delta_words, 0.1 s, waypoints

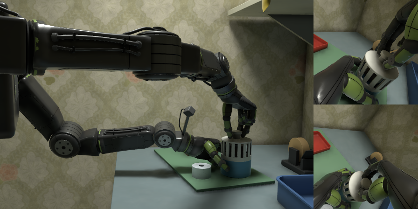R 233 209 950, 1 100 -1, 83 0 56, 27, tips 15 26 124, 24 68 125, 6 68 126, -10 40 67, -21 39 60. L 228 301 953, 72 50 -48, -55 0 -83, 92, tips 15 7 124, 24 -98 125, 6 -101 125, -10 -40 66, -21 -39 60. Base. Camera 344, 0 13 99, 100 0 0

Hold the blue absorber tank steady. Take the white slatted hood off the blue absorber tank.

R right 0 tipaway 0 close 11t500504500i500494500m500493500r500500500l500500500 L left 1 up 1 away 1 tipaway 0 close 9t500493500i500500500m500506500r500500500l501501500 B500500500
